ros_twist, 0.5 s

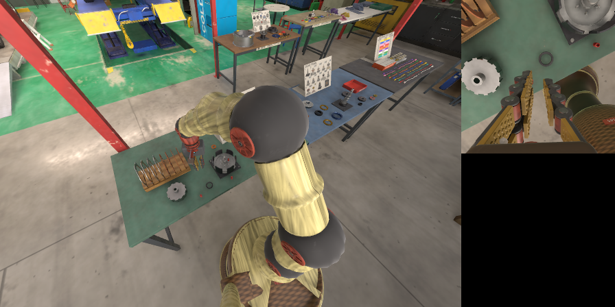R 497 215 242, 1 -1 -100, -19 -98 1, 15. Base. Camera 48 175 927, 57 -16 -81, -27 -96 0

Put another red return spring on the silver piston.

twist: {linear: {x: -0.115, y: 0.057, z: -0.183}, angular: {x: 0.00, y: 0.00, z: 0.50}}
gripper: {position: 0.015}
cmd_vel: {linear: {x: 0.000, y: 0.000}, angular: {z: 0.000}}
